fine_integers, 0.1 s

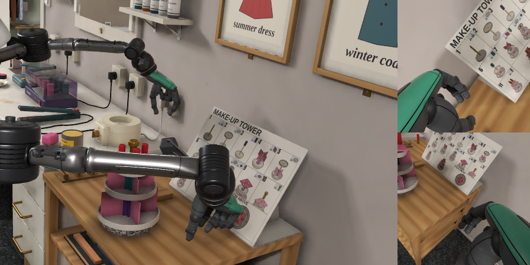R 542 -506 952, -17 24 -96, 82 57 0, 38, tips 15 21 124, 23 74 125, 6 73 125, -10 40 66, -21 39 60. L 701 184 976, 1 -1 -100, -98 18 -1, 30, tips 15 -25 124, 23 -69 125, 7 -69 125, -10 -40 66, -21 -40 59. Base. Camera 171 -1254 1432, 40 86 -32, 92 -38 11
54205,-50556,95237,-13351,-25376,-1990,3783,1485,2071,12446,2349,7367,12524,614,7340,12519,-976,4020,6559,-2144,3924,5951,70065,18430,97610,-20111,24106,-164,2951,1464,-2465,12414,2342,-6913,12528,657,-6921,12510,-1004,-4010,6581,-2127,-3960,5925,0,0,0

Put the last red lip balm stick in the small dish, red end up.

54214,-50569,95210,-13346,-25373,-1995,3822,1480,2042,12446,2344,7353,12522,611,7329,12517,-977,4020,6570,-2122,3951,5960,72219,22283,94157,-20303,23945,-164,2954,1453,-2473,12416,2338,-6908,12530,655,-6926,12507,-1007,-4015,6569,-2101,-3961,5926,2,12,5
